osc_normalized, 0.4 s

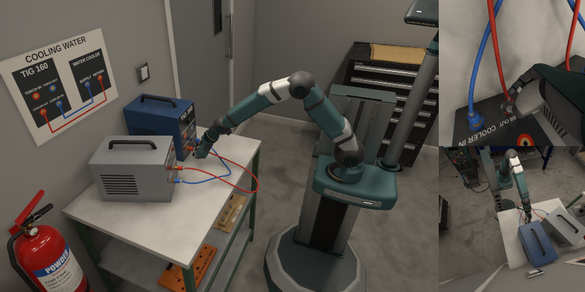R 108 -656 908, -43 -78 -45, 70 3 -71, 11, tips 15 29 124, 16 67 125, 7 42 71. Base. Camera 1060 -107 1725, -74 -33 -59, -39 92 -3

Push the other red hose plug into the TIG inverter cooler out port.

[0.046, 0.089, 0.064, 0.000, 0.001, 0.020, 0.60, 0.000, 0.008, -0.001, 0.001, -0.007, 0.000, 0.000, 0.002, 0.013, 0.000, 0.000, 0.000]
